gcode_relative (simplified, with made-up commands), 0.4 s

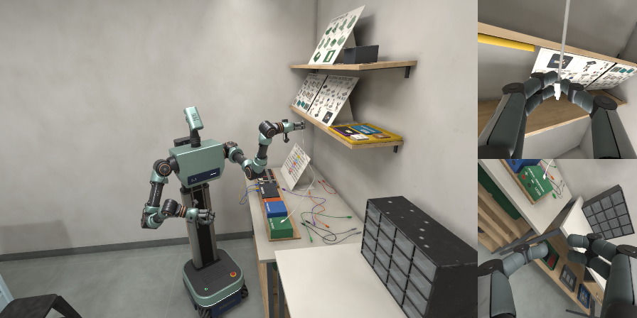R 497 -122 1057, 44 80 -41, 61 7 79, 23, tips 0 -21 129, 12 20 131, -12 20 131. L 540 449 1460, 1 100 -9, -99 -1 -17, 3, tips 0 11 145, 12 -8 147, -12 -10 147. Base. Camera 1527 -531 1800, -81 46 -35, 52 85 -8

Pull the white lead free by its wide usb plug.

T1 G91 G1 X-0.5 Y1.1 Z0.0 A0.0 B0.0 C0.0 S23.6
T2 G91 G1 X-1.4 Y1.5 Z-0.5 A0.0 B0.0 C0.0 S0.0
